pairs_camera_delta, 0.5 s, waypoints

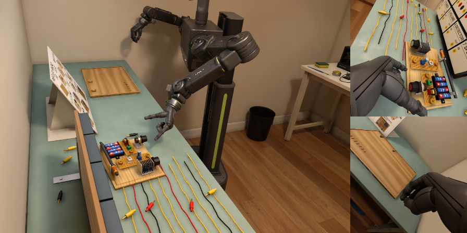R -251 -491 1880, -8 87 48, -84 20 -50, 0, tips 13 41 100, 22 42 103, 4 42 105, -8 35 51, -18 34 46. L -91 46 1130, -89 45 -2, -43 -82 37, 59, tips 13 9 104, 13 -88 104, 5 -36 66, -8 -34 55, -18 -33 50. Base. Camera 679, 8 -87 -48

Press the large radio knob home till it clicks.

R: position x=+0 y=+0 z=+0 thumb thumb_x=-4 thumb_y=-7 thumb_z=+3 index index_x=+0 index_y=+0 index_z=+0 middle middle_x=+0 middle_y=+4 middle_z=+1 ring ring_x=+0 ring_y=+0 ring_z=+0 little little_x=+0 little_y=+0 little_z=+0 | L: position x=+4 y=-25 z=-20 rotation rx=+8.1 ry=-3.1 rz=-2.1 grip=-2 thumb thumb_x=+0 thumb_y=-1 thumb_z=+1 index index_x=+0 index_y=+2 index_z=+1 middle middle_x=+0 middle_y=+0 middle_z=-3 ring ring_x=+0 ring_y=+1 ring_z=+0 little little_x=+0 little_y=+0 little_z=+0
